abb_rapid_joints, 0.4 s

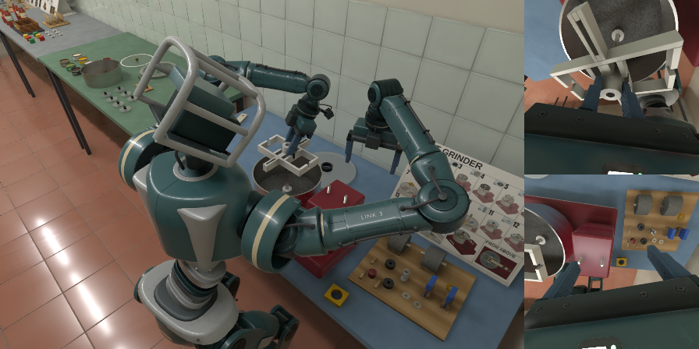R joints 125 57 -97 105 114 -106 40, 399 -270 348, 0 0 -100, 18 -98 0, 110. L joints 121 -2 -106 73 135 -105 27, 381 -18 309, -29 27 -92, -67 -74 0, 30. Torso joints 327. Base. Camera -360 -504 952, 59 48 -65, 60 -80 -4
T_ROB_R: MoveAbsJ [124.7,57.1,-97.3,105.3,114.5,-106.1,40.3], vmax, fine, tool0;
T_ROB_R: g_MoveTo 110.0;
T_ROB_L: MoveAbsJ [121.2,-1.7,-106.3,73.4,135.2,-105.2,27.4], vmax, fine, tool0;
T_ROB_L: g_MoveTo 30.5;
Set_torso [327.1];
Set_base [0.0,0.0,0.0];

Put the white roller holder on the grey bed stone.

T_ROB_L: MoveAbsJ [119.7,-1.4,-106.8,74.9,134.1,-103.4,28.0], vmax, fine, tool0;
T_ROB_L: g_MoveTo 0.0;
Set_base [0.0,-0.1,0.0];
